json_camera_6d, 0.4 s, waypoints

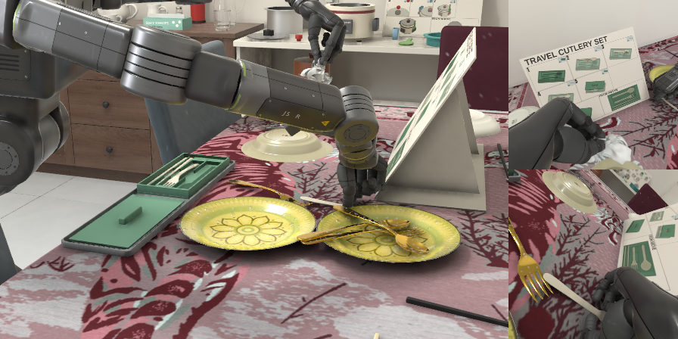R 171 70 1192, 1 95 32, 32 -31 90, 10, tips 17 29 106, 18 65 108, 6 43 74, -10 40 66, -21 39 60. L 147 -234 1452, -13 99 -10, -95 -9 31, 0, tips 19 -40 125, 26 -51 126, 6 -43 123, -10 -43 56, -22 -42 51. Base. Camera 1197, -1 -95 -32
{"right": {"position": [0.171, 0.070, 1.192], "rotation": [-0.948, -0.095, 0.305, 0.320, -0.307, 0.896], "gripper": 0.010, "thumb": [0.017, 0.029, 0.106], "index": [0.018, 0.065, 0.108], "middle": [0.006, 0.043, 0.074], "ring": [-0.010, 0.040, 0.066], "little": [-0.021, 0.039, 0.060]}, "left": {"position": [0.147, -0.234, 1.452], "rotation": [-0.300, -0.131, -0.945, -0.945, -0.095, 0.313], "gripper": 0.000, "thumb": [0.019, -0.040, 0.125], "index": [0.026, -0.051, 0.126], "middle": [0.006, -0.043, 0.123], "ring": [-0.010, -0.043, 0.056], "little": [-0.022, -0.042, 0.051]}, "base": [0.000, 0.000, 0.000]}

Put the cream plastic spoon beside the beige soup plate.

{"right": {"position": [0.171, 0.072, 1.192], "rotation": [-0.947, -0.095, 0.306, 0.320, -0.307, 0.896], "gripper": 0.005, "thumb": [0.017, 0.034, 0.106], "index": [0.018, 0.059, 0.108], "middle": [0.006, 0.044, 0.075], "ring": [-0.010, 0.040, 0.066], "little": [-0.021, 0.039, 0.060]}, "left": {"position": [0.147, -0.234, 1.452], "rotation": [-0.300, -0.131, -0.945, -0.945, -0.095, 0.313], "gripper": 0.000, "thumb": [0.016, -0.052, 0.121], "index": [0.022, -0.043, 0.123], "middle": [0.006, -0.043, 0.123], "ring": [-0.010, -0.043, 0.056], "little": [-0.021, -0.041, 0.051]}, "base": [0.000, 0.000, 0.000]}
